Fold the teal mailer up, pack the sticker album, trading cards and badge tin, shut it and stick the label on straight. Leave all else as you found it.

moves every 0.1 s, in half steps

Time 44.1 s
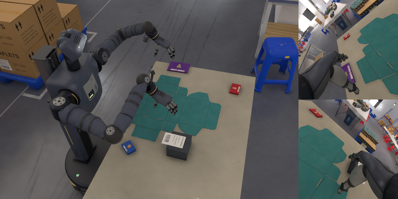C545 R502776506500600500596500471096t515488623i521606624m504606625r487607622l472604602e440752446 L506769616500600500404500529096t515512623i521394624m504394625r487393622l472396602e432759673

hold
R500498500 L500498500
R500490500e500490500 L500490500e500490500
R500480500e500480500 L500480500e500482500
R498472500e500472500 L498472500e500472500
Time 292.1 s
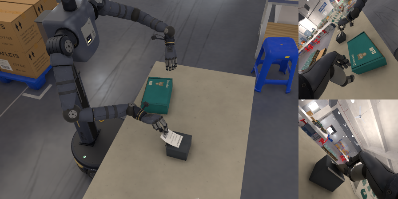C545 R500784472551566445566429476000t515541623i523552625m506551625r490543556l478542551e384749480 L512777598500600491502509600030t515476624i521431625m504431625r487430621l472428609e461727682

R480444506
R476440507
R473438510e482478473
R473440510e483476474
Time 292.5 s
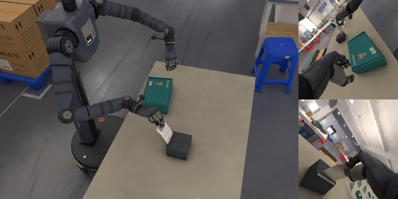C545 R495771474551566445566429476000t515540623i523552625m506551625r490543556l478542551e379745475 L512777598500600491502509600030t515476624i521431625m504431625r487430621l472428609e461727682

R482462506
R493486503
hold
hold
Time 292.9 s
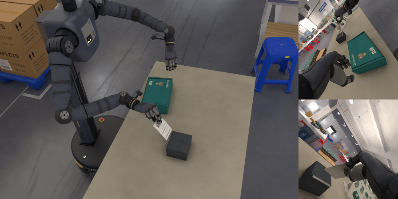C545 R492766475551566445566429476000t515540623i523552625m506551625r490543556l478542551e378743473 L512777598500600492502508600030t515476624i521431625m504431625r487430621l472428609e461727682

R499502541498498498500
R496502581499496496500 L498500502
R494500599499496496500 L497500503
R494500599499496496500e513534542
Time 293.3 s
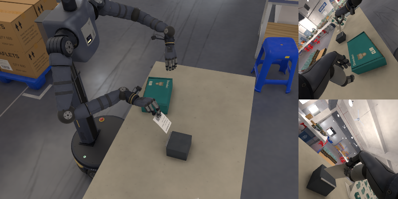C545 R492766488554565446565428478000t515540623i523552625m506551625r490543556l478542551e379749479 L511777598500600492502508600030t515476624i521431625m504431625r487430621l472428609e461727682

R492502599498494498500e515532542
R492502597498494498500e514532548
R495502595499494496500e515532553
R494500597499494496500e516530555
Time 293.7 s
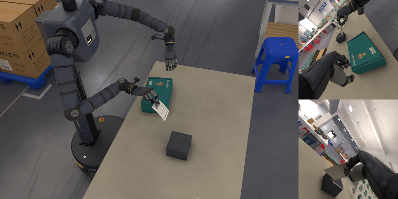C545 R491766510558563448564426481000t515540623i523552625m506551625r490543556l478542551e383756489 L511777598500600492502508600030t515476624i521431625m504431625r487430621l472428609e460727682

R494500597499494496500e516528557
R494502597499496496500e515526559
R494502597499496496500e517524561
R492502597499494496500e515522561
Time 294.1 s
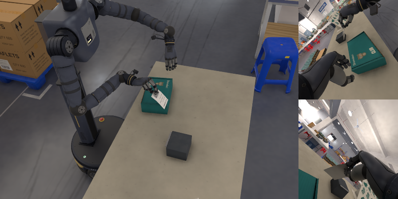C545 R489767531561560449562423484000t515540623i523552625m506551625r490543556l478542551e386762503 L511777598500600492502508600030t515476624i521431625m504431625r487430621l472428609e460727682

R492502597500494498500e515518561
R492502597500494498500
R494500597499494496500
R494502589499494496500
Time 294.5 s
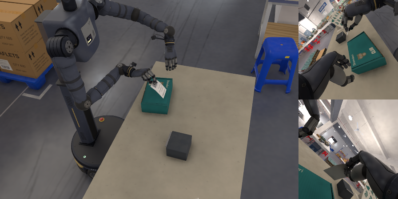C545 R488767550564559451561422487000t515540623i523552625m506551625r490543556l478542551e389765517 L511777598500600492502508600030t515476624i521431625m504431625r487430621l472428609e460727682

R498500555
R500500518
hold
hold
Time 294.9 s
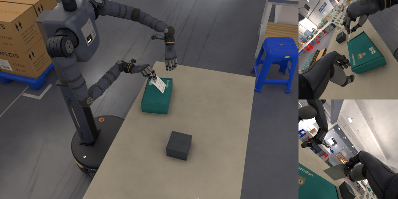C545 R488767560566558452560421488000t515540623i523552625m506551625r490543556l478542551e391766522 L511777598500600491502509600030t515476624i521431625m504431625r487430621l472428609e460727682

hold
R502514500496496501500
R504526501491494502500
R504530501491492502500
